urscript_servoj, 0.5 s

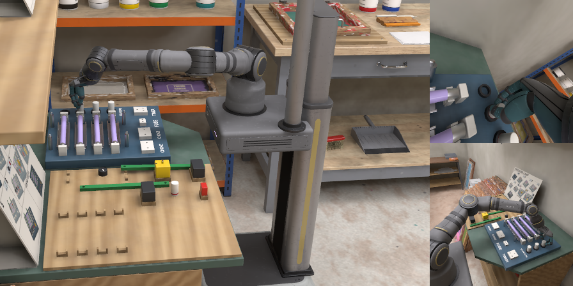R joints -49 73 -79 79 47 52 41, 610 -25 62, 1 0 -100, 53 -85 1, 7, tips 19 31 103, 18 48 104, 3 53 106. Torso joints 524. Base. Camera 573 1986 969, -18 -87 -46, -98 18 5
servoj([-0.8615, 1.2690, -1.3760, 1.3789, 0.8281, 0.9042, 0.7194])
rq_move(233)
set_thumb([0.019, 0.031, 0.103])
set_index([0.018, 0.048, 0.104])
set_middle([0.003, 0.053, 0.106])
set_torso([0.524])
set_base([0.000, 0.000, 0.0000])

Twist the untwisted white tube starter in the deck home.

servoj([-0.9387, 1.1978, -1.4372, 1.4158, 0.7895, 0.9646, 0.6785])
rq_move(197)
set_thumb([0.014, 0.024, 0.104])
set_index([0.018, 0.052, 0.105])
set_middle([0.003, 0.058, 0.106])
